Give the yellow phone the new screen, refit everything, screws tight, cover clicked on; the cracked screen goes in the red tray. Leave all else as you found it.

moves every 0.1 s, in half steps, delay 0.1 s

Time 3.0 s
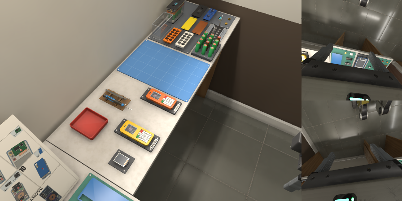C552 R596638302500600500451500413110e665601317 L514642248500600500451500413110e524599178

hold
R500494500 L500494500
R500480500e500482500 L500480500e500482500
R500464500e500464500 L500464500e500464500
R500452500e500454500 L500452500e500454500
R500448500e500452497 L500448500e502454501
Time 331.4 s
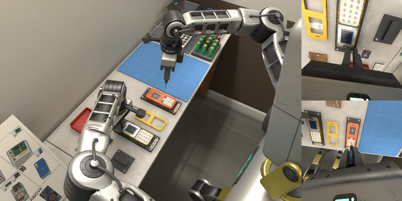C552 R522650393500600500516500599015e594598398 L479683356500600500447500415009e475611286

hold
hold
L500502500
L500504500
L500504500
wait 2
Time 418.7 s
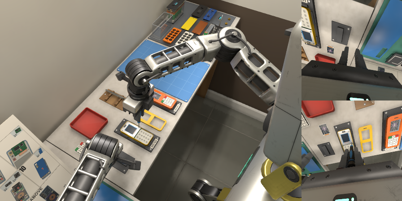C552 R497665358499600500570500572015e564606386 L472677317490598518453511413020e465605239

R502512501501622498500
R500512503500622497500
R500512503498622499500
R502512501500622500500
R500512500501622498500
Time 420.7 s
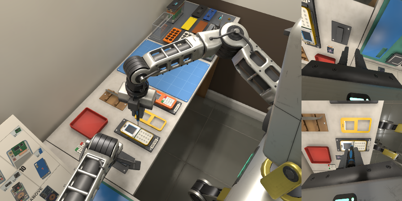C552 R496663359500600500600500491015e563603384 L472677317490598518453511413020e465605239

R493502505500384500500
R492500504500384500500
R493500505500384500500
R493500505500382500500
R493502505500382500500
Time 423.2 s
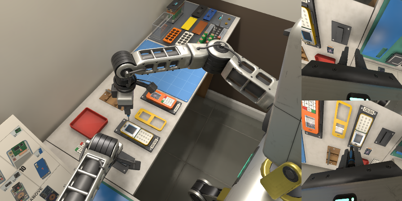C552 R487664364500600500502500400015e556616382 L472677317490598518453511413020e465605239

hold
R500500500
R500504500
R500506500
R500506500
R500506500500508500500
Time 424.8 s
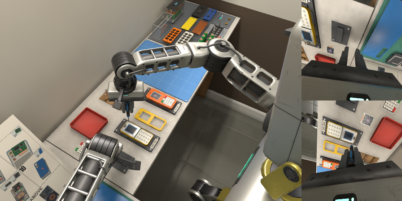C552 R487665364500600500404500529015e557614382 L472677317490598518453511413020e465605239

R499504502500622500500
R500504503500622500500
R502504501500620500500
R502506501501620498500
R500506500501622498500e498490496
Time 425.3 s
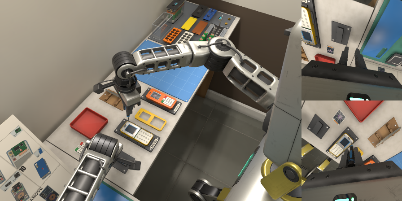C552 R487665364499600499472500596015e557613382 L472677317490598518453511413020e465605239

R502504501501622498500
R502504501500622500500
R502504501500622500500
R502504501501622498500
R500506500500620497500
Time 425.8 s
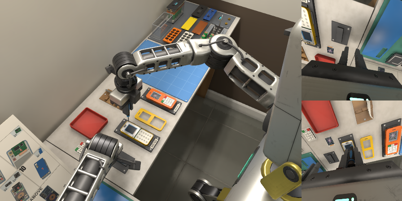C552 R487665364499600500573501568015e557610381 L472677317490598518453511413020e465605239

R499504502501620498500
R500504500500622500500
R502504501500622500500e502484497
R502504501500620500500
R500504500501620498500
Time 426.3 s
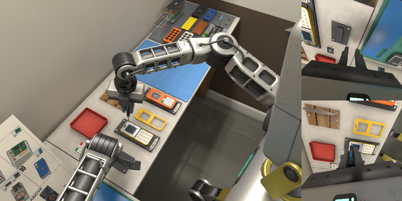C552 R487665364500600500594500465015e557607380 L472677317490598518453511413020e465605239

R500504500501612498500
R500504500500572500500
R502504501500528500500
hold
hold
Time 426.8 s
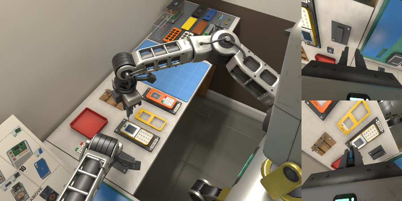C552 R487665364500600500553500415015e557605380 L472677317490598518453511413020e465605239

R499498502
R499492502500492500500
R500492500500450500500
R502496501500406500500
R502500501500386500500
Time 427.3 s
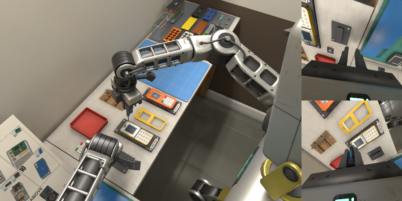C552 R487664364500600500572500431015e557606380 L472677317490598518453511413020e465605239

R500500500500382500500
R498500499500380500500
R500500500502380501500
R500500500502380501500
R500500500500380500500
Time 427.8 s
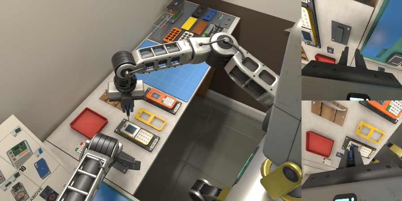C552 R487664364499600500595500532015e557609381 L472677317490598518453511413020e465605239

R498500499500380500500
R500500500500380500500
R500500500500380500500
R500500500500380500500
R500500500500380500500
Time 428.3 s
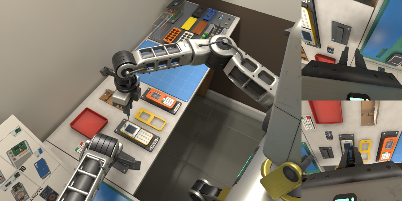C552 R487664364500600500503500600015e557612382 L472677317490598518453511413020e465605239

R500500500500380500500
R500500500500380500500
R500500500500380500500
R500500500500380500500
R500500500500380500500
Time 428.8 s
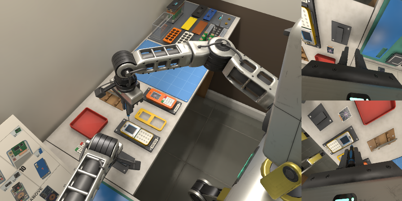C552 R487664364500600500412500548015e557614382 L472677317490598518453511413020e465605239

R500500500500380500500
R500500500500380500500
R501500498500380500500
R501500498500380500500
R500500500500380500500
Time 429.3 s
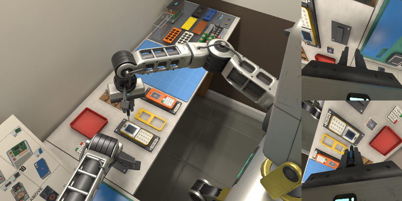C552 R487664364500600500412500453015e557615382 L472677317490598518453511413020e465605239

R500500500500380500500
R500500500500380500500
R500500500500388500500
R500500500500428500500
hold
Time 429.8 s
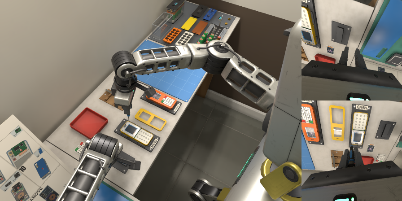C552 R487664364500600500496500400015e557616382 L472677317490598518453511413020e465605239

hold
R500500500500500500500
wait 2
R500502500
R499506502
R499508502
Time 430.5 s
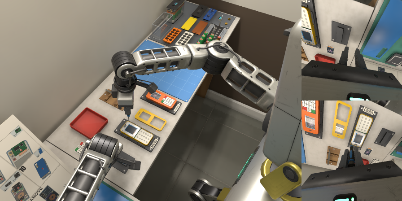C552 R487665364500600500502500400015e556617382 L472677317490598518453511413020e465605239

R500508500500508500500
R500506500500548500500e500494500
R500506500500592500500
R500506500500616500500
R500506500500620500500
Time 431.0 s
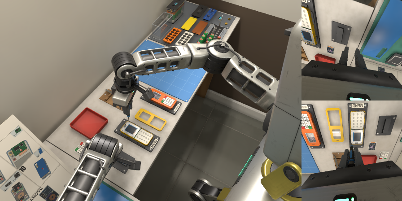C552 R487665364500600500439500420015e557615382 L472677317490598518453511413020e465605239

R500506500500620500500
R499506502500620500500
R499506502500622500500
R499506502500622500500
R499506502500622500500
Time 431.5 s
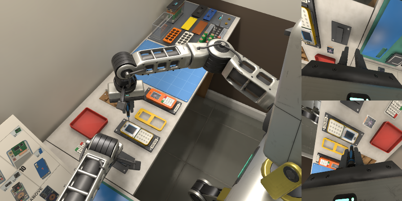C552 R487665364500600499402500518015e557615382 L472677317490598518453511413020e465605239

R499506502500620500500
R499506502500620500500
R499506502502622501500
R500506503503622500500e501488498
R500506503500622500500
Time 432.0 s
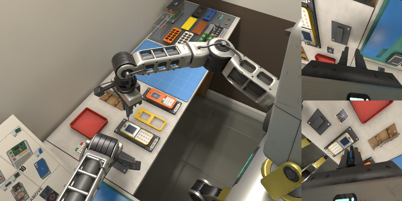C552 R487665364500600500461500592015e557613382 L472677317490598518453511413020e465605239

R500506503500622500500
R500506503500620500500
R500506503501620498500
R500506503501620498500
R500506503501622498500
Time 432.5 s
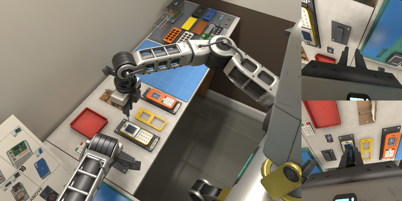C552 R487665364499600500564501577015e557611381 L472677317490598518453511413020e465605239

R502506501501622498500
R502506501501622498500
R502506501501620498500
R502506501501620498500
R502506501500620500500
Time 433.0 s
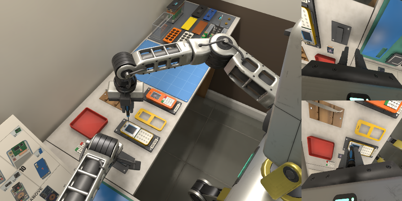C552 R487665364500600500598500478015e557609381 L472677317490598518453511413020e465605239

R502506501500622500500e502484497
R502506501500614500500
R502506501501572498500
R502506501501528498500
hold
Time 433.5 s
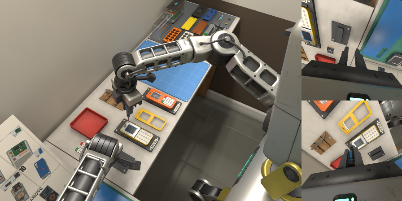C552 R487665364500600500555500417015e557606380 L472677317490598518453511413020e465605239

hold
R502500501
R502494501498492499500
R500494500500452500500
R500496500500408500500
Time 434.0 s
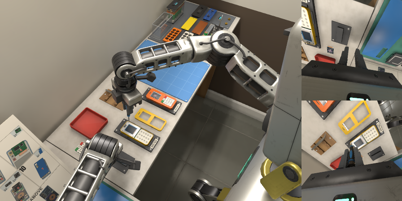C552 R487664364500600500573500432015e557606380 L472677317490598518453511413020e465605239

R500500500500386500500
R499500502500380500500
R499500502500380500500
R500500500500380500500
R500500500500380500500
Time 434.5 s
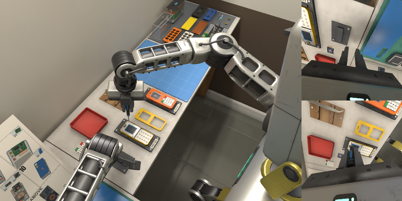C552 R487664364500600500597500523015e557609381 L472677317490598518453511413020e465605239

R500500500500380500500
R500500500502382501500
R498500499500382500500
R498500499500380500500
R498500499500380500500
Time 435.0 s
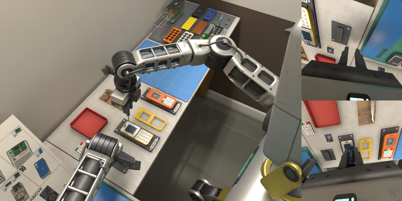C552 R487664364500600500524500597015e557612381 L472677317490598518453511413020e465605239

R500500500500380500500
R500500500500380500500
R500500500500380500500
R501500498500380500500
R501502498500380500500
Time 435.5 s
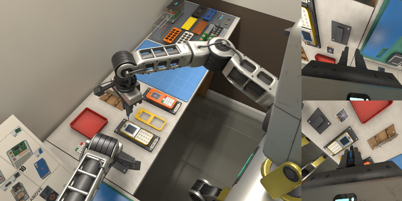C552 R487664364500600500424500565015e557614382 L472677317490598518453511413020e465605239

R500500500500380500500
R500500500500380500500
R501500498500380500500
R503500500500380500500
R502500501500382500500
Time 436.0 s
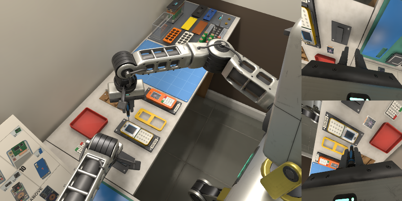C552 R487664364500600500408500461015e557615382 L472677317490598518453511413020e465605239

R500500500500382500500
R500500500501380498500
R500500500501380498500
R500500500500388500500
R500500500500428500500
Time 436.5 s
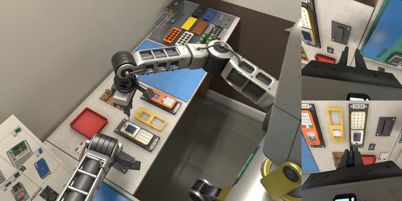C552 R487664364501600500490500400015e556616382 L472677317490598518453511413020e465605239

hold
R500500500500496500500
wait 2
R500502500
R498504499
R498506499
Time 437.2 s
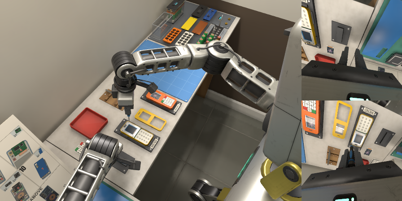C552 R487665364500600500502500400015e556617382 L472677317490598518453511413020e465605239

R500508500500508500500
R500506500500548500500
R500506500500592500500
R500506500500616500500e500492500
R500506500500620500500
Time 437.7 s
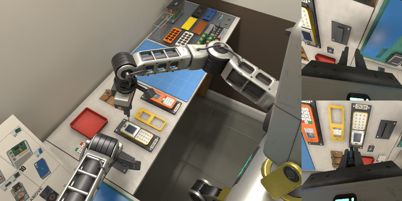C552 R487665364500600500449500414015e556616382 L472677317490598518453511413020e465605239

R499506502500620500500
R499506502500620500500
R499506502500622500500
R499506502500622500500
R499506502500622500500
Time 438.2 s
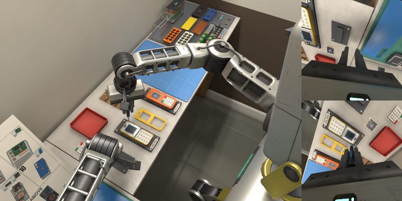C552 R487665364500600499400500495015e557615382 L472677317490598518453511413020e465605239

R499506502500622500500
R499506502500620500500
R500506503500620500500
R500506503500622500500
R502506501501622498500
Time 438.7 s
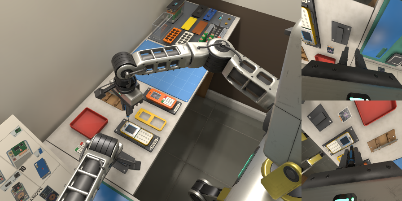C552 R487665364499600499450500587015e557614382 L472677317490598518453511413020e465605239

R500506500501620498500
R502506501501620498500e498488496
R502506501500622500500
R502506501500622500500
R502506501500620500500
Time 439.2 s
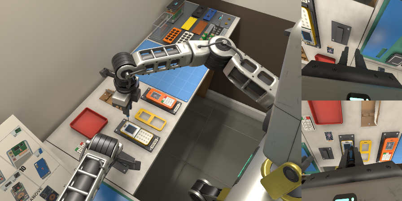C552 R487665364499600500555500583015e557611381 L472677317490598518453511413020e465605239

R502506501498620499500
R502506501498622499500
R500506500501622498500
R500506500501620498500
R500506500500620500500
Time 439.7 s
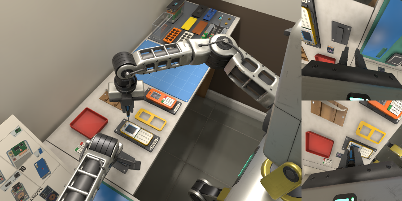C552 R487665364500600501599500489015e557609381 L472677317490598518453511413020e465605239

R502506501500622500500
R500506500500614500500
R500506500500572500500
R500506500500528500500
hold
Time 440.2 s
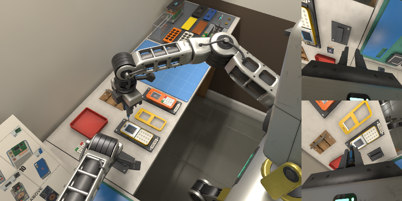C552 R487665364500600500556500417015e557608380 L472677317490598518453511413020e465605239

hold
R500498500
R500494500500492500500
R500492500500452500500
R500496503500408500500
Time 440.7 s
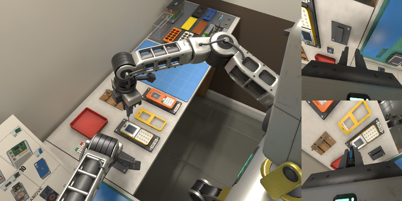C552 R487665364500600500561500420015e557607380 L472677317490598518453511413020e465605239

R500500503500386500500
R500500500500382500500
R500500500500380500500
R500500500500380500500
R499500502500380500500
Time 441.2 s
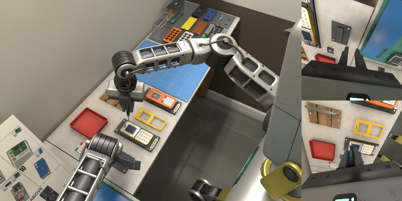C552 R487664364500600500599500513015e557610381 L472677317490598518453511413020e465605239

R498500499500380500500
R498500499500380500500
R498502499500380500500
R500500500500382500500
R500500500500382500500
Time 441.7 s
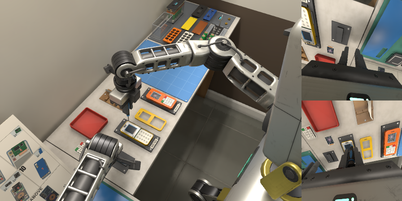C552 R487664364500600500534500594015e557613381 L472677317490598518453511413020e465605239

R500500500500380500500
R500500497500380500500
R501500498500380500500
R501500498500380500500
R500500500500380500500
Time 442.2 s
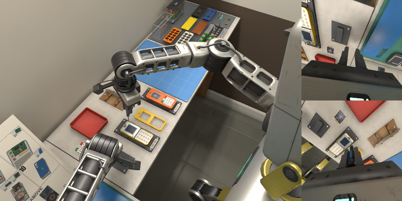C552 R487664364500600500431500573015e557614382 L472677317490598518453511413020e465605239

R500500500500380500500
R500500500500380500500
R502500501500380500500
R503500500500382500500
R501500498500382500500
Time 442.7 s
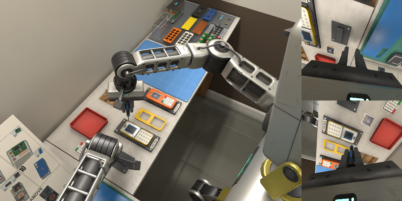C552 R487664364500600500404500472015e557616382 L472677317490598518453511413020e465605239

R500500500500380500500
R500500500500380500500
R502500501500380500500
R502500501501388498500
R500500500501428498500
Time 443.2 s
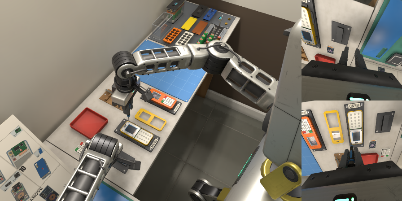C552 R487664364500600500481500402015e557617382 L472677317490598518453511413020e465605239

hold
hold
hold
R499504502
R497506500
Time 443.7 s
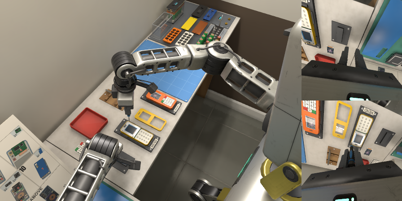C552 R487665364501600500502500400015e556617382 L472677317490598518453511413020e465605239

R497508500
R500508500499506502500
R500506500499548502500e505496504
R500506500500592500500
R498506499500616500500
